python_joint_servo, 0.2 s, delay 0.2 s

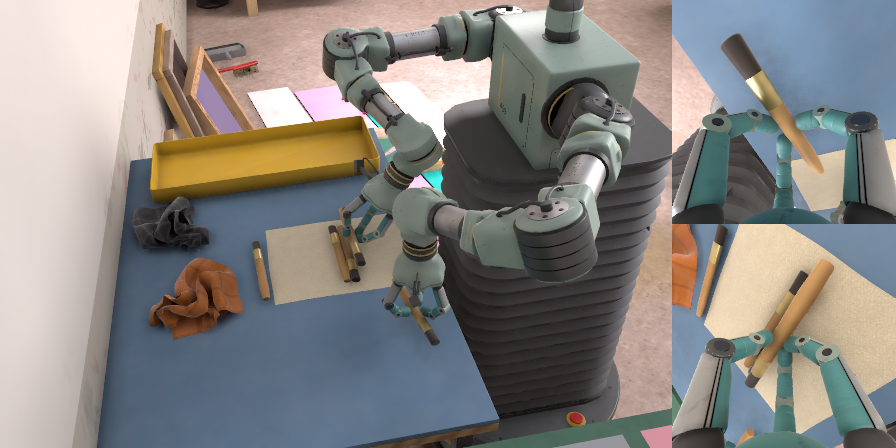R joints 93 1 -112 119 -161 107 87, 439 45 42, 55 -1 -84, -83 -7 -55, 10, tips 0 -23 147, 6 5 146, -6 5 146. L joints 106 58 -124 130 -121 81 58, 371 284 33, 0 0 -100, 98 19 0, 19, tips 0 22 132, 12 -8 132, -14 -8 131. Torso joints 310. Base. Camera 619 1151 961, -10 -78 -62, -98 16 -5
right.servo_j([1.618, 0.022, -1.949, 2.084, -2.815, 1.868, 1.514])
right.gripper.move(0.010)
right.move_thumb(0.000, -0.023, 0.147)
right.move_index(0.006, 0.005, 0.146)
right.move_middle(-0.006, 0.005, 0.146)
left.servo_j([1.847, 1.019, -2.173, 2.261, -2.106, 1.414, 1.008])
left.gripper.move(0.019)
left.move_thumb(0.000, 0.022, 0.132)
left.move_index(0.012, -0.008, 0.132)
left.move_middle(-0.014, -0.008, 0.131)
torso.move(0.310)
base.move(0.000, 0.000, 0.000)

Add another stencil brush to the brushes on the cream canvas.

right.servo_j([1.632, -0.059, -2.054, 2.059, -2.828, 1.800, 1.710])
right.gripper.move(0.000)
right.move_thumb(0.000, -0.013, 0.143)
right.move_index(-0.003, -0.002, 0.140)
right.move_middle(0.003, -0.002, 0.140)
left.servo_j([1.851, 1.015, -2.182, 2.260, -2.104, 1.405, 1.014])
left.gripper.move(0.004)
left.move_thumb(0.000, 0.017, 0.130)
left.move_index(0.011, -0.004, 0.130)
left.move_middle(-0.014, -0.006, 0.131)
torso.move(0.312)
